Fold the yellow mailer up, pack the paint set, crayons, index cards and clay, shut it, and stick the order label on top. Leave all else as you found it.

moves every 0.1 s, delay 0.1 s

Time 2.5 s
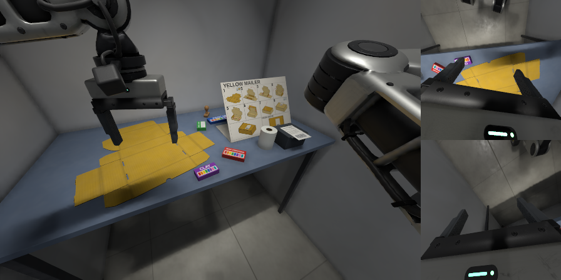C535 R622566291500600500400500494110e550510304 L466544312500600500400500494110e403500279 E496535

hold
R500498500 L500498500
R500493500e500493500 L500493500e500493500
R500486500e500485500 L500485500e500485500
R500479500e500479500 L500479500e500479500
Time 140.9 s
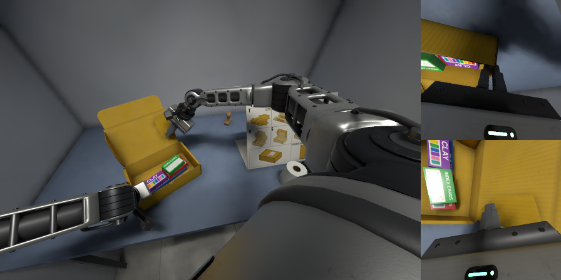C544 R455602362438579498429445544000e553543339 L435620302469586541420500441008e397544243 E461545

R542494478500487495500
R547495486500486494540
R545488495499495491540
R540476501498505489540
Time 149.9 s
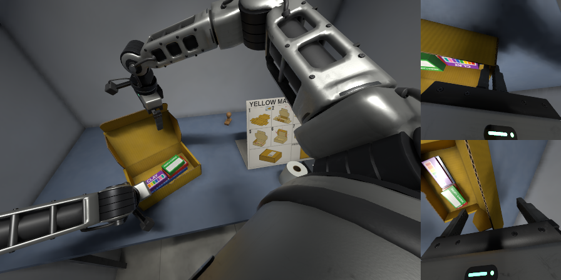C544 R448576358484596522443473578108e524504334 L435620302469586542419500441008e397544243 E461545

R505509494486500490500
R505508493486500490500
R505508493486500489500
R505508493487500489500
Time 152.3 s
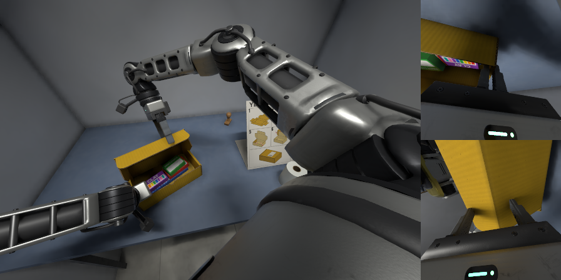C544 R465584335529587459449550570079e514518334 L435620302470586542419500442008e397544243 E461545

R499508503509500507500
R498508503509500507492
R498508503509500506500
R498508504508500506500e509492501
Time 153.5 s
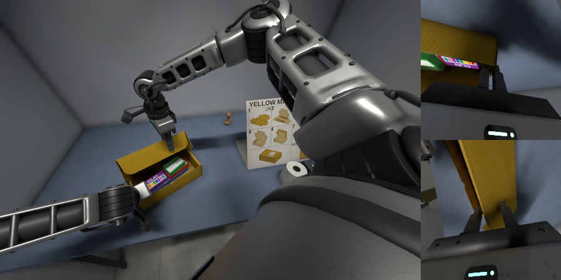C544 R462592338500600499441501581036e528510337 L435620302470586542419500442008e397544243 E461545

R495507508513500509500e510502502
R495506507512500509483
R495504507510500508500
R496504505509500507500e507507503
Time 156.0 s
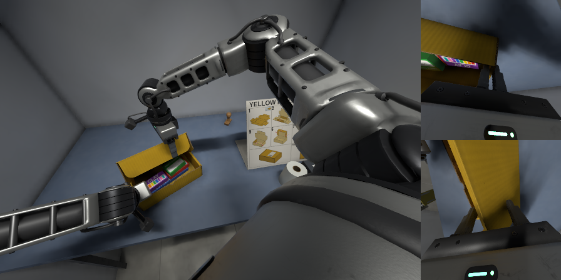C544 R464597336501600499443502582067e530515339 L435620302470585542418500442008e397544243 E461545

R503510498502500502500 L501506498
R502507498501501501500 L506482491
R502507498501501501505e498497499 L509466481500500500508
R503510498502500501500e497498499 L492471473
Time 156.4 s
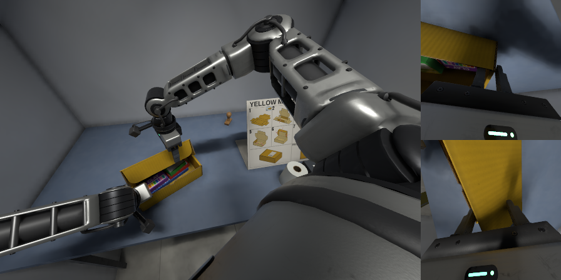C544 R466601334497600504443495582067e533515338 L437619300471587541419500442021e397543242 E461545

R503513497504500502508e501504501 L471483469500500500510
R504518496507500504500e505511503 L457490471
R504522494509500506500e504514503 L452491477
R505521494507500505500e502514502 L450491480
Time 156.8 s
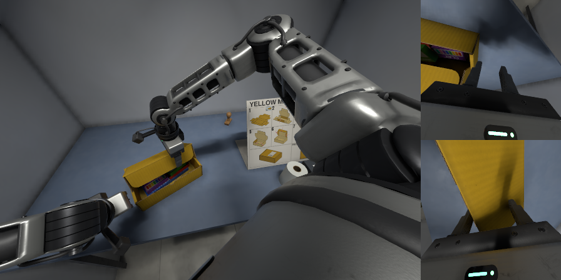C544 R467605333492599511443486581075e533516339 L427610288471586541419500442039e388535228 E461545

R504517495504500503497 L454491482
R504513495499501500500 L471495489
R505511494494500496519
R506510493490500492500 L499501500
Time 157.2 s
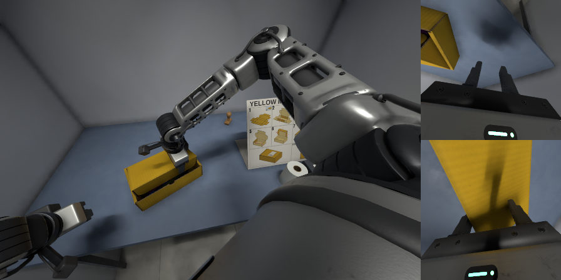C544 R468611331487597519444477580073e534520339 L410606281471587541419500442039e382530209 E461545

R507508491488500491512
R508510489488500492500
R506511491490500494500
R504509494494500496500 L500500500
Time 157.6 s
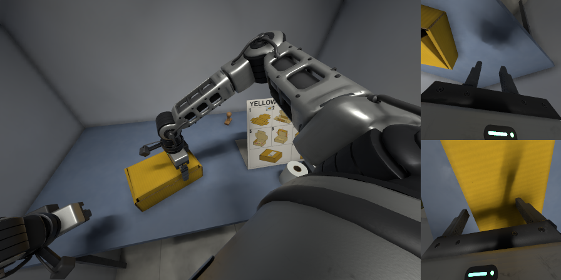C544 R471614327497600504443495582104e533522339 L409606281471587541419500442039e382530209 E461545

R502506497
R502506498
hold
R502506498498500498500
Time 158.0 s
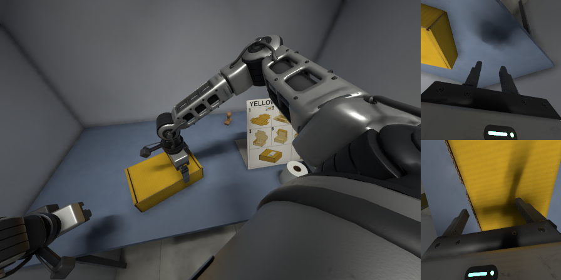C544 R471616327499600500443499582104e532524340 L409606281471587541419500442039e381530209 E461545

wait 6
R502505498
R502504498
R502502498
R502501498
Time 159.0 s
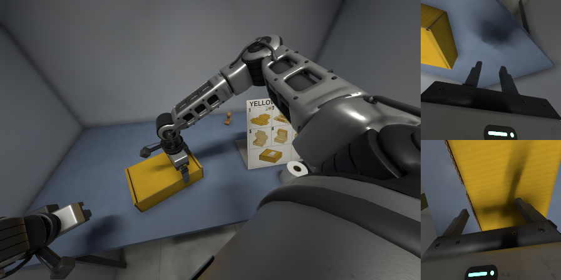C544 R471616327499600501443499582104e532524339 L409606281471587541419500442039e381530209 E461545

R502499498
R501496499
R500492500
R500480500
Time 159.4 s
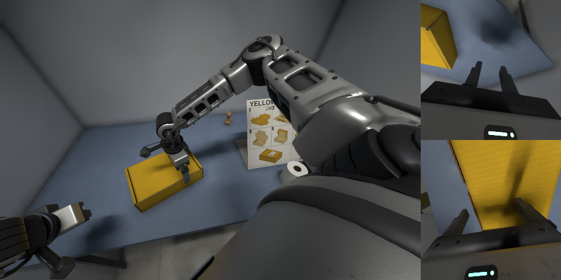C544 R472615326501600499443501582104e532523339 L409606281471587541419500442039e381530209 E461545

R500470500
R500478500
R500493500
hold
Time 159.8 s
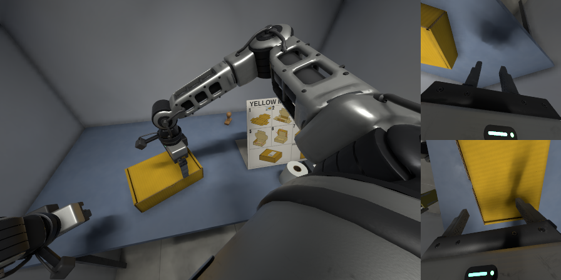C544 R472606326501600499443501582104e535519339 L409606281471587541419500442039e381530209 E461545

hold
R500500500
hold
R500499499
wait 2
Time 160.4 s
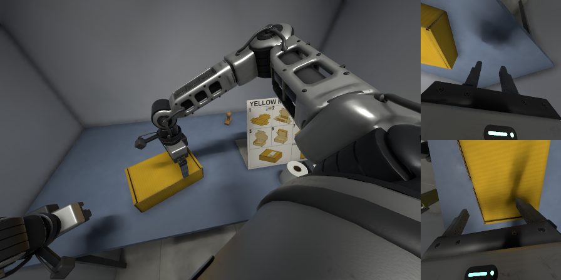C544 R472605326501600499443502582104e535519339 L409606281471587541419500442039e381530209 E461545

hold
R519498495e517494501
R537495491e534492501
R545494489
R544495489e546505498
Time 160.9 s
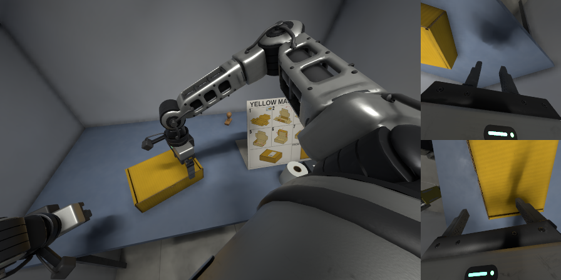C544 R480605324501600499443502582104e542517339 L409606281471587541419500442039e382530209 E461545

R543495489e547508495
R544495489e548511491
R544495489e551513487
R541495489
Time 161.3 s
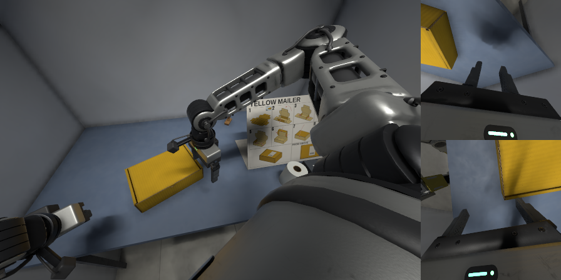C544 R498602319500600499443501582104e563520337 L409606281471587541419500442039e382530209 E461545

R525497493
R508499498
hold
R500501500
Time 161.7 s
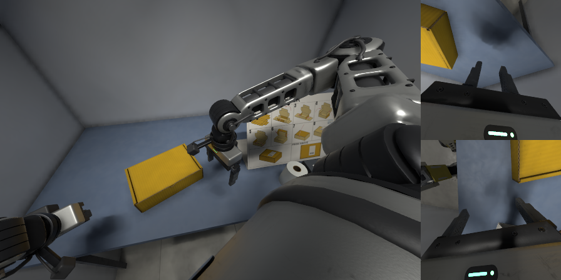C544 R509601316501600499443501582104e576523332 L409606281471587541419500442039e381530209 E461545

hold
B500500495
B500500487
B500500477
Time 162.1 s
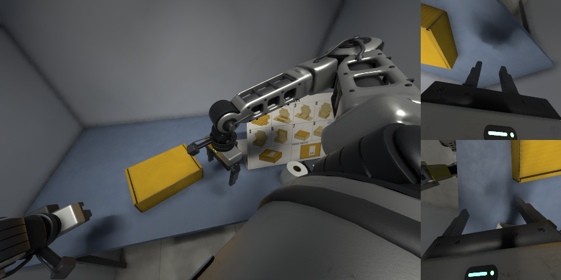C544 R510601316501600499443502582104e576523332 L409606281471587541419500442039e382530209 E461545

B500500468
L501500501 B500500459
B500500451
R501500500 B500500443
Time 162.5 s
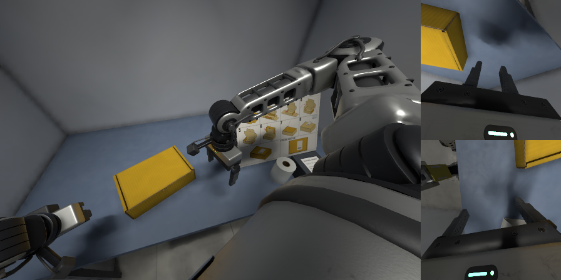C544 R510601316501600499443502582104e576523332 L409606281471587541419500442039e382530209 E461545

B500500437
B500500431
B500500427
L500500500500501500500 B500500423
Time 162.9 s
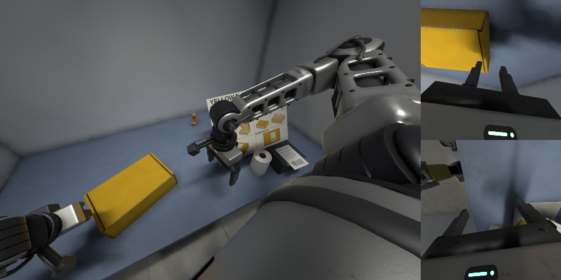C544 R510601316501600499443502582104e576523332 L409606281471587541419500442039e382530209 E461545

B500500420
B500500418
B500500418
B500500419
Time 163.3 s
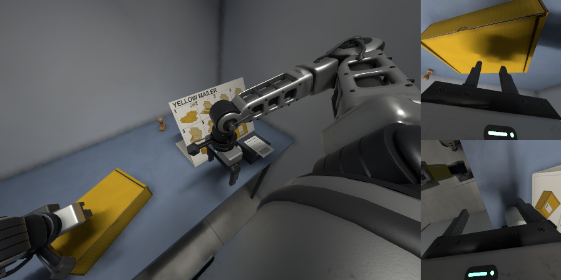C544 R510601316501600499443502582104e576523332 L409606281471587541418500442039e382530209 E461545

B500500421
B500500424
B500500428
B500500433
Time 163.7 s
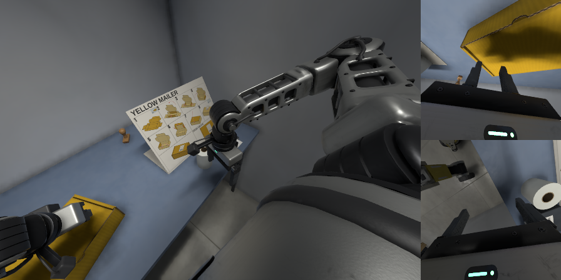C544 R510601316501600499443502582104e576523332 L409606281471587541418500442039e382530209 E461545

B500500439
B500500446
B500500453
B500500461
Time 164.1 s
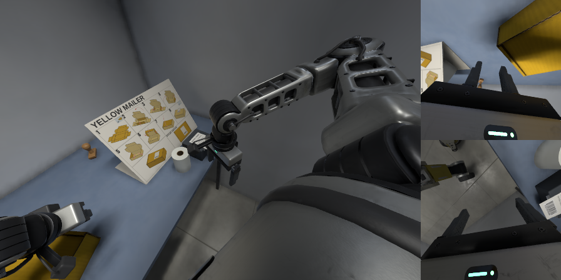C544 R510601316501600499443502582104e576523332 L409606281471587541418500442039e381530209 E461545

B500500470
B500500480
R499500500 L500500499 B500500490
L499500499500499500500
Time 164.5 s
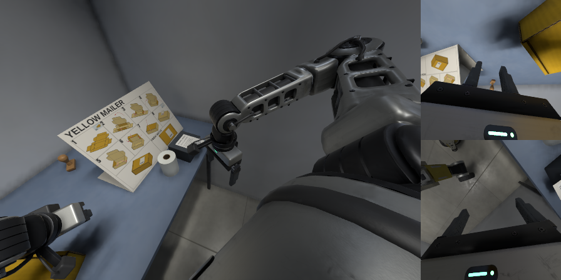C544 R510601316501600499443502582104e576523332 L409606281471587541418500442039e381530209 E461545

L499500499
hold
hold
hold
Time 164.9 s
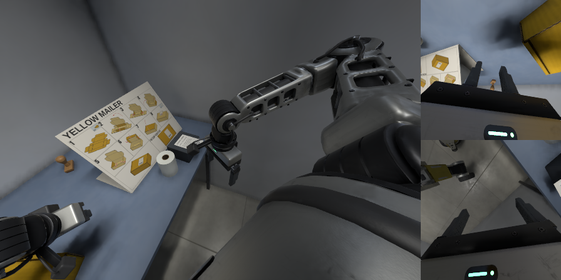C544 R510601316501600499443502582104e576523332 L409606281471587540419500442039e382530209 E461545

R497501510504496505460
R495501521508492510460
R495501525510490512460e525511487
R494502525510490512472e525513486
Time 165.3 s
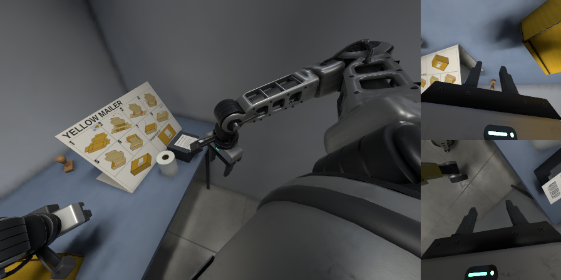C544 R508601321491599506437490577049e579524330 L409606281471587541419500442039e381530209 E461545

R493502525510490513500e522510485
R493501525510490513500
R494501525510490512500
R494502525510490512500
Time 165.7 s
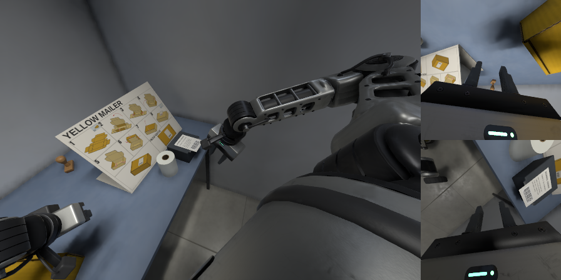C544 R505602332472594517430467564036e589529324 L409606281471587541419500442039e382530209 E461545

R494501525510490512500
R494501525510490512500
R494502525509490512500
R494502524509490513500
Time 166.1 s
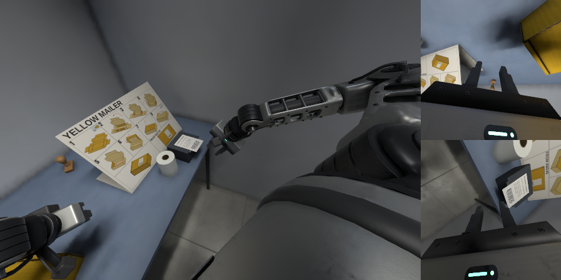C544 R503603343452584525430446547036e595531319 L409606281471587541419500442039e381530209 E461545

R494503523510490513500
R492506522510491511500
R486518520506494507500
R481528516503497504500e474508522
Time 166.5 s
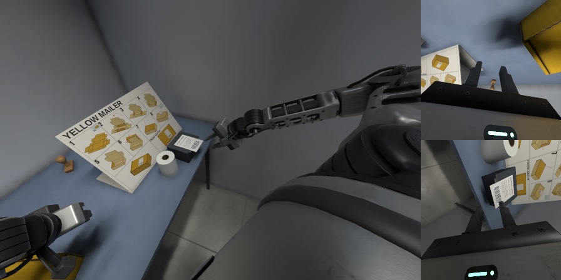C544 R499605353436571528435430528036e596532317 L409606281471587541419500442039e381530209 E461545

R486521509e481510515
R495508502
hold
hold
